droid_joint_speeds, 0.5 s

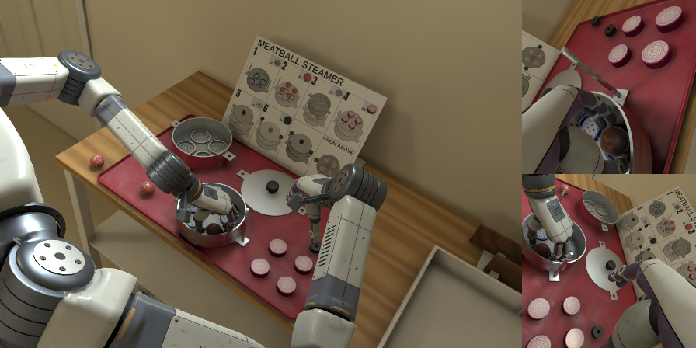R joints 58 50 -49 93 91 -74 -36, 569 -219 208, 0 0 -100, 37 93 0, 96, tips 15 -12 123, 23 106 124, 6 106 125, -10 40 66, -21 39 60. L joints 64 23 -98 103 27 -62 69, 490 -32 32, 0 1 -100, -89 46 0, 45, tips 15 -17 125, 24 -77 126, 6 -77 125, -10 -41 66, -22 -39 60. Torso joints 799. Base. Camera 26 -568 952, 53 47 -71, 75 -65 12

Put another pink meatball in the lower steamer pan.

[0.00, 0.00, 0.00, 0.00, 0.00, 0.00, 0.01, 0.00, 0.000, 0.000, 0.000, 0.000, 0.000, 0.000, 0.000, 0.000, 0.000, 0.000, 0.000, 0.000, 0.000, 0.000, 0.000, 0.20, 0.12, 0.07, 0.26, 0.21, -0.15, -0.03, 0.50, 0.000, -0.002, 0.000, 0.000, 0.000, 0.000, 0.000, 0.000, 0.000, 0.000, 0.000, 0.000, 0.000, 0.000, 0.000, -0.001, 0.000, 0.000, 0.000]
